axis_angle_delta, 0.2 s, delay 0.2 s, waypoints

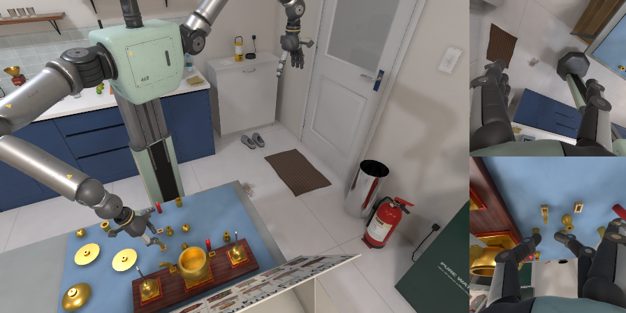R 445 -332 121, 10 35 -93, -91 40 5, 20, tips 0 -20 145, 23 98 134, 0 18 147, -23 102 129. L 456 471 517, 0 0 -100, 0 -100 0, 126, tips 0 76 145, 23 -74 147, 0 -74 147, -23 -74 147. Base. Camera 1039 -487 906, -55 55 -63, 73 68 -3

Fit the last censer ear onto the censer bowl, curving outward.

right position: 0.0 0.0 -3.5; rotation: 0.02 0.92 0.38 0.2; gripper: 2.0; thumb: 0.0 0.0 0.0; index: 0.0 0.3 -0.3; middle: 0.0 0.1 0.0; ring: 0.0 0.0 0.0
left position: 0.0 0.0 0.0; rotation: -0.32 -0.94 -0.08 0.1
base: 0.0 0.0 0.0
